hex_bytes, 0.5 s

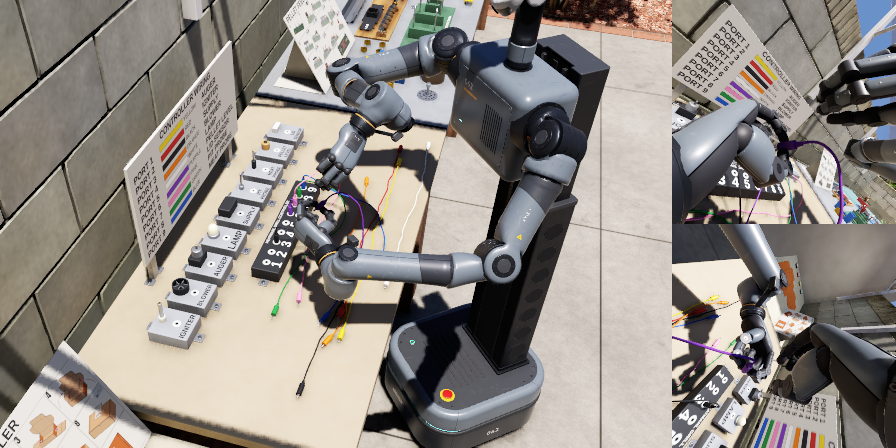R 5 1050 1342, -60 79 13, -21 0 -98, 25, tips 17 26 123, 25 68 125, 6 68 124, -13 40 67. L -10 1138 1347, 21 -1 98, 95 22 -20, 0, tips 16 -34 107, 25 -55 109, 6 -45 64, -14 -43 56. Base. Camera 1361, 2 66 75, 100 -3 0

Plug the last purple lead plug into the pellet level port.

8067FD7FC800800800BD88008008008008008008008008008008008008117EC84E7F3845804FFF800800800800800800800800800800800800800800800
